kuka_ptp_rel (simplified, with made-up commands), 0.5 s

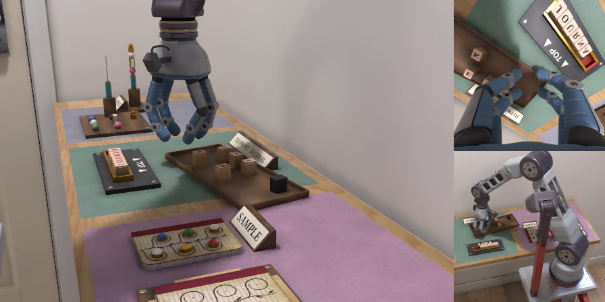R joints -42 27 111 1 43 -95, 683 343 60, -1 0 -100, -73 68 1, 24, tips 18 -20 147, 18 20 147, -18 21 147, -18 -21 147. Torso joints 321. Camera 488 -463 288, 31 90 -30, 95 -33 -1

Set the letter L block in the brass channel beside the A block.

PTP_REL {A1 8.46, A2 4.40, A3 -6.38, A4 -0.42, A5 1.61, A6 23.10}
GRIP(23.3)
